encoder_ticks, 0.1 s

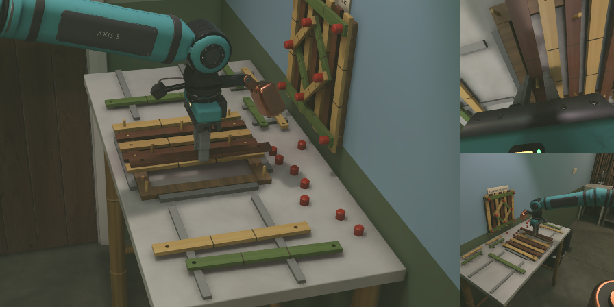R joints 13 17 90 0 72 7, 801 -172 64, 0 0 -100, 34 94 0, 25. Camera 55 -1249 853, 52 68 -52, 81 -58 4
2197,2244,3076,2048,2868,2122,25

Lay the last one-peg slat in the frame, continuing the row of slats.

2196,2246,3082,2048,2860,2123,0
